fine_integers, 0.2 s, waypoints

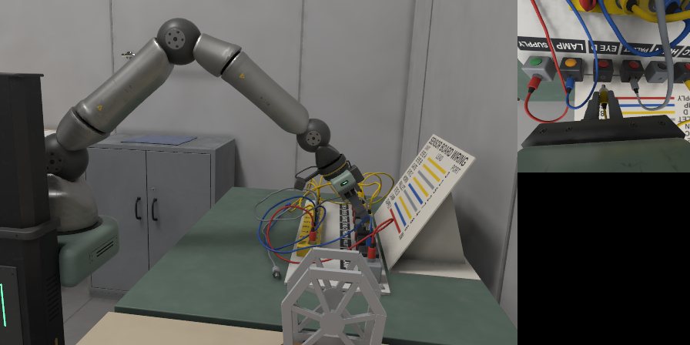R 142 -697 105, 8 -56 -82, 99 15 -1, 14. Base. Camera -896 -620 413, 97 16 -21, 17 -98 3
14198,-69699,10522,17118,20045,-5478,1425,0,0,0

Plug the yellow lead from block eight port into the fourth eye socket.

14150,-69736,10012,17131,20022,-5475,25,4,-3,0
